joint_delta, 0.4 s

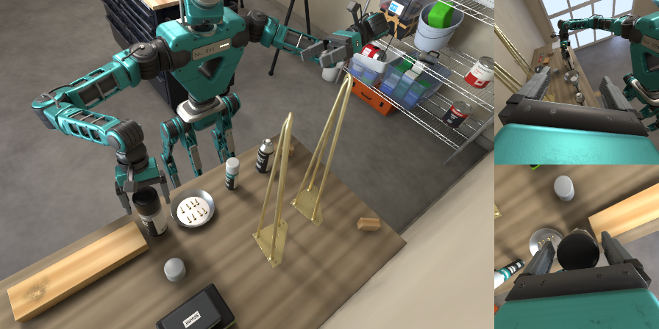R joints 81 78 -66 104 -100 92 39, 455 -431 170, 29 -8 -95, -26 -97 0, 89. L joints 73 39 -27 87 -48 90 -63, 430 133 404, -17 -95 -27, -87 27 -41, 94. Torso joints 224. Camera 886 -490 871, -44 41 -80, 60 80 8

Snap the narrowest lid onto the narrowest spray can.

R543451489386502478379491 L500500500501500500500500
